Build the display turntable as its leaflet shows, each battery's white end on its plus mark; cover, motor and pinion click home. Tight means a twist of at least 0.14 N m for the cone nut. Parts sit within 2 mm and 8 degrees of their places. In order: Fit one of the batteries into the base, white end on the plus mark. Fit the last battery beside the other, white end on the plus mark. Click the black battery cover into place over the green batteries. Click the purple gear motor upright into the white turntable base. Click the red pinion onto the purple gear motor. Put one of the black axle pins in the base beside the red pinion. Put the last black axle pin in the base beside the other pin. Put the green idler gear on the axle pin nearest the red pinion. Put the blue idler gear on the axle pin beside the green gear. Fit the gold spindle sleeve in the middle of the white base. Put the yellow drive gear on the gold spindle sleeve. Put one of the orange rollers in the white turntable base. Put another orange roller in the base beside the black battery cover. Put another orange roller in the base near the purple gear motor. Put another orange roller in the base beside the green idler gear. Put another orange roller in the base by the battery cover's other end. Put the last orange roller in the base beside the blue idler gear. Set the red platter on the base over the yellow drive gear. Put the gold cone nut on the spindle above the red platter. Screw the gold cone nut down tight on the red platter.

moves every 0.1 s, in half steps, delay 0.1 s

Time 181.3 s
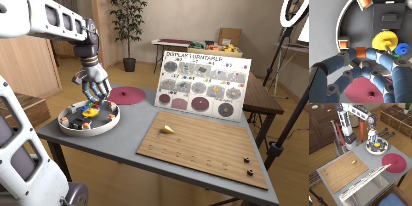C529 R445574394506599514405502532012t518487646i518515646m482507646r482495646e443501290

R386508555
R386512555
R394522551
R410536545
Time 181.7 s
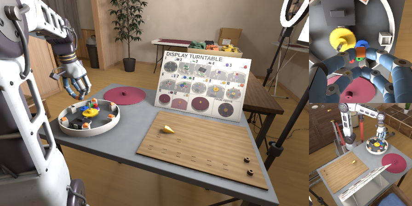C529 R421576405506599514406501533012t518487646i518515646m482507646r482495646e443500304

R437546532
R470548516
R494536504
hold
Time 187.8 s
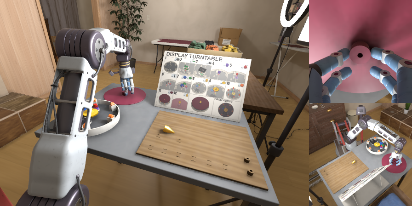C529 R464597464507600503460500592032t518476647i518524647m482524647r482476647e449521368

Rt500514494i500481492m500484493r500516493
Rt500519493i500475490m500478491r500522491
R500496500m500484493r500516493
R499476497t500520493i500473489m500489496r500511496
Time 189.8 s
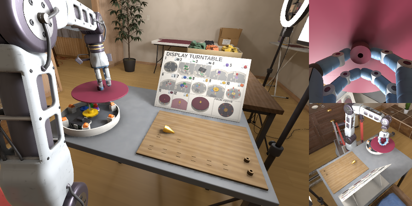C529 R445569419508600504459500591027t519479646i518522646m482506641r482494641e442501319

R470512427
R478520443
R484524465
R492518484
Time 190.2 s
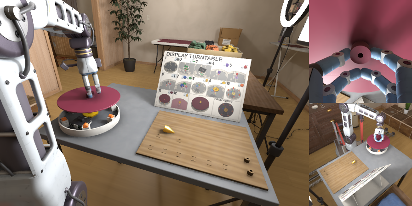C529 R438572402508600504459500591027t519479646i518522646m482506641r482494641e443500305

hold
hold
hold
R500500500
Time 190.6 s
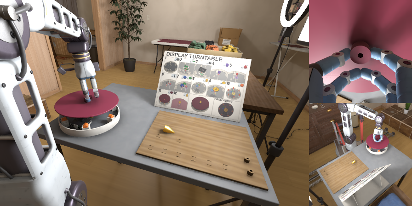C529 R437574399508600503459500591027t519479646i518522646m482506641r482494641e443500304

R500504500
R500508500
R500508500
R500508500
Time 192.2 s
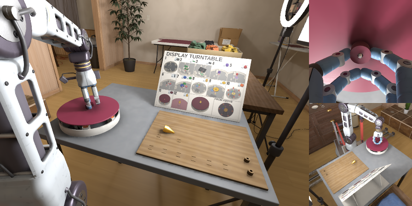C529 R437583399509600503459501591027t519479646i518522646m482506641r482494641e443500305

R500502500
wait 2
Rt500510497i500486496m500495498r500505498
Rt500499500i500499500m500499500r500501500
Ri500501500m500501500r500499500
hold
Rt500500499m500501500r500499500
R500496500t500499500i500501500m500501500r500499500
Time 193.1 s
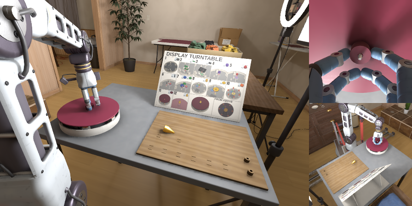C529 R437584399508600503459501591031t519477647i518524647m482507642r482493642e443500305

R503478499500504500500t500495500i500504500m500505501r500495501
R508460497502510501500t500492500i500508500m500515503r500485503
R522454494503530503500t500494500m500517504r500483504
R537460489503550503500t500499500i500503500m500515503r500485503
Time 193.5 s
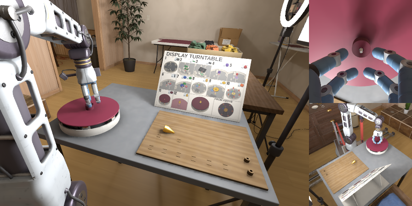C529 R438578399508600504465499594042t519471647i518529647m482515644r482485644e443500304

R547470487503560503500i500499500m500509502r500491502
R548478488504562502500i500497500m500505501r500495501
R548484488504562502500
R547488487504564502500
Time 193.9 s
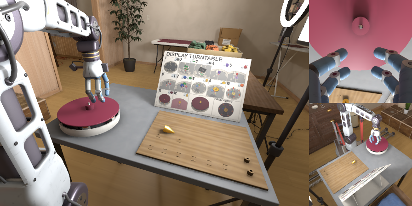C529 R448572396507600503508497600042t519471647i518529647m482527646r482473646e443500300

R547492487506564502500
R547494487505562504500
R549494486503562503500
R548496488504564502500
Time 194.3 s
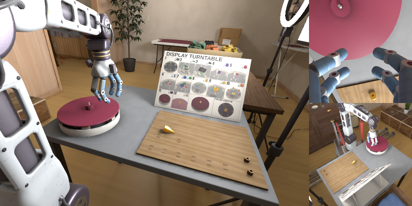C529 R458570393505600503553495585041t519471647i518529647m482528646r482472646e442500298

R547496487504564502500
R547498487503562503500
R548500488501562503500
R548502488502564501500
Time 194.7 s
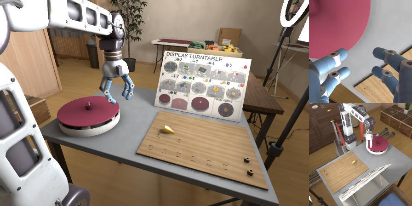C529 R469570391504600503586495551041t519471647i518529647m482528646r482472646e441500297

R547502487502564501500
R547502487502562501500
R547502487502562501500
R547504487504564502500
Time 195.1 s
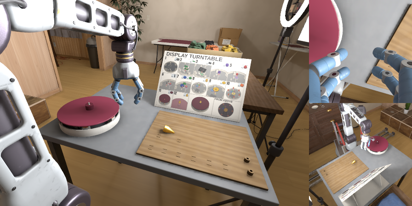C529 R478570388504600502599496513041t519471647i518529647m482528646r482472646e440500299

R547506487504564502500
R548506488501562503500
R548506488501562503500
R547510487502564501500
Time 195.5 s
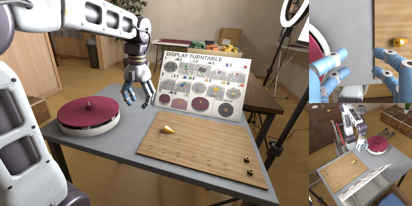C529 R489571385503600502592498461041t519471647i518529647m482528646r482472646e440500301

R547512487500564500500
R547512485499562502500
R549512486501562503500
R548514488502564501500
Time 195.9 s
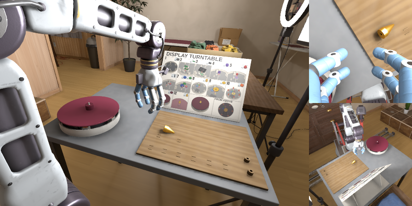C529 R499574382502600501564500423041t519471647i518529647m482528646r482472646e442500304

R547518487500564500500
R547520487500562500500
R548524488499562502500
R548530488499562502500
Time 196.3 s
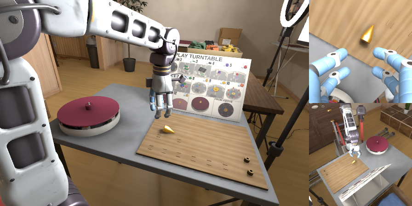C529 R510578379501600501522500402041t519471647i518529647m482528646r482472646e445500308

R546540489500560500500
R540546488500554500500
R527546492500538500500
R514540497500520500500
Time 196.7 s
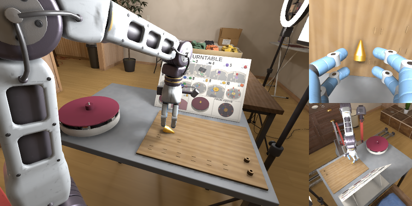C529 R519586376500600500480500402041t519471647i518529647m482528646r482472646e451501313

R506522500500508500500
R502508501
hold
hold
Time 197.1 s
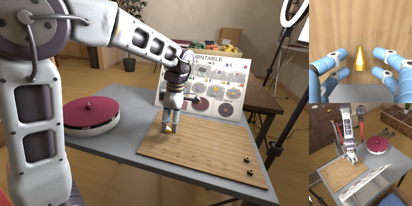C529 R520591376500600500474500403041t519471647i518529647m482528646r482472646e453501314

R500510500t500502500i500498500m500499500r500501500
R500520500t500503499i500495499m500496499r500504499
R502524501t500509498i500487497m500487497r500513497
R502520501t500502500i500497500m500498500r500502500
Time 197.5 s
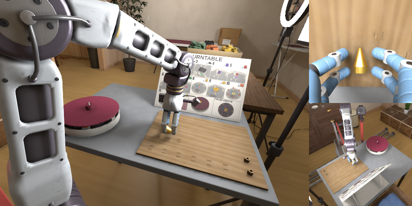C529 R520593376500600500475500403036t519474646i518526646m482526646r482474646e453501315

R500514500t500499501i500503501m500503501r500497501
hold
hold
Rt500499500
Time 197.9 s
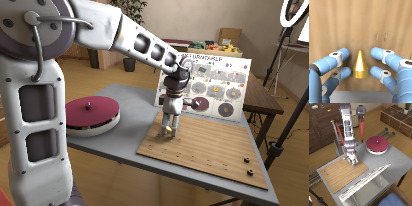C529 R520596376500600500475500403035t519474647i518526647m482526646r482474646e454501316

Rt500502500i500498500m500498500r500502500
Rt500506500i500494500m500495500r500505500
R500502500t500509500i500491500m500491500r500509500
Rt500511500i500489500m500489500r500511500
Rt500505500i500495500m500495500r500505500
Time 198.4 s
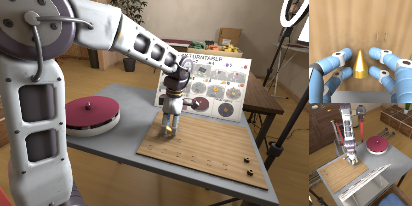C529 R520596376500600500475500403023t519481647i518520647m482521647r482479647e454501316

Rt500504500i500494500m500501500r500499500
Rt500502499i500497499m500494498r500506498
Rt500505498i500492497m500489496r500512496
Rt500506497i500491495m500486495r500514495
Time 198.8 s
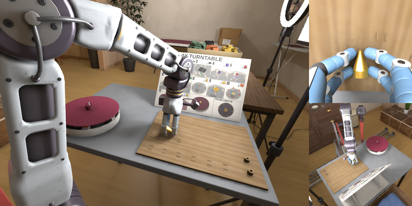C529 R520596376500600500475500403011t519487646i518514646m482520647r482480647e454501316

hold
R500498500i500496498
R499486502504494500500
R498474504511484500500
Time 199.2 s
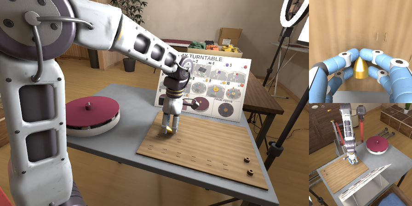C529 R520596376500600500475500403000t519492644i518506642m482519647r482481647e454501316

R495474507522470500500
R494480510530460500500
R494486510536454496500
R494488510538450492500
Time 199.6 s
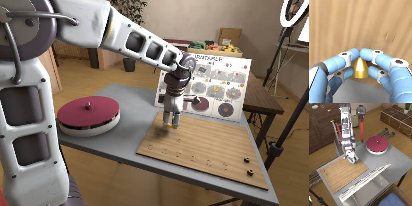C529 R519591379498598518498518402000t519492644i518506643m482519647r482481647e450500311

R494492510539450490500
R493494512540452486500
R493496512540454482500
R493496512539454479500
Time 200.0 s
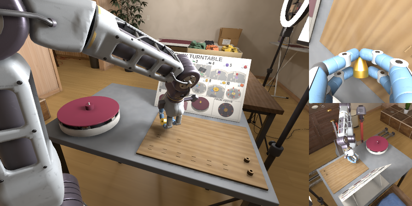C529 R518589382496590544534543416000t519492644i518506643m482519647r482481647e445500307

R493498512540456478500
R495500513541458474500
R495500513543462470500
R493502512542464468500
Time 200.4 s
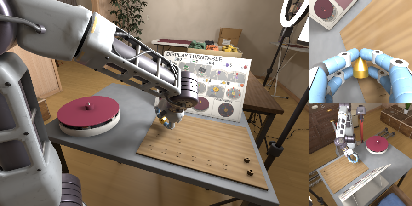C529 R516588385493574567565554447000t519492644i518506643m482519647r482481647e443500306

R493502512541466465500
R494504515541468465500
R494504515542470461500
R492506514543474459500
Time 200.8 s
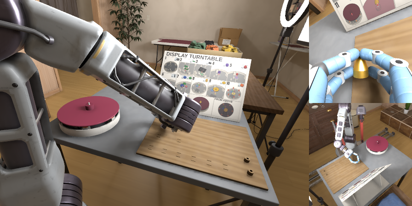C529 R515588388491553584587546480000t519492644i518506643m482519647r482481647e447500307

R493508512543478459500
R495510513544480458500
R495512513541484459500
R495514511535490463500
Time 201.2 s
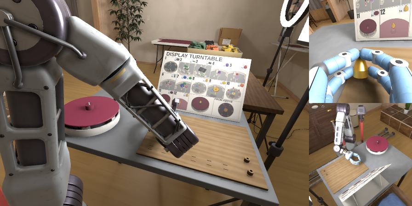C529 R513589391489528595598519505000t519492644i518506643m482519647r482481647e457501310

R497514507524494473500
R498514506515496485500
R498512504508498492500
R497512501503498497500
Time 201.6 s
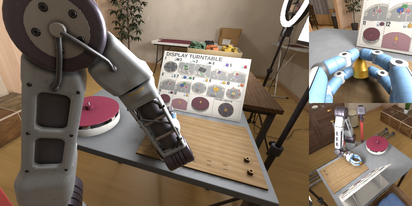C529 R513592393489514598599501511000t519492644i518506643m482519647r482481647e468504314

hold
R500504500
hold
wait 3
R500502500t500496501i500505501m500492497r500508497
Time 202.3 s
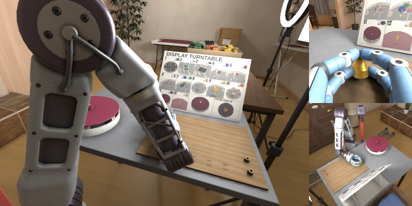C529 R512593393489514598599500511000t519492644i518506643m482519647r482481647e471504315

Rt500487502i500514503m500501499r500499499
Rt500482503i500520504m500507500r500492500
Rt500485502i500517503m500508500r500492500
Rm500508501r500492501
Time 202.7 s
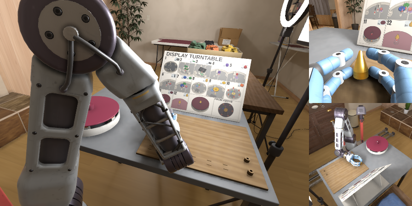C529 R512593393489514598599500511027t519478646i518520646m482523646r482477646e471504315

Rm500504500r500497500
R500496500m500501500
R500474500498500495500
R500452500496498490500
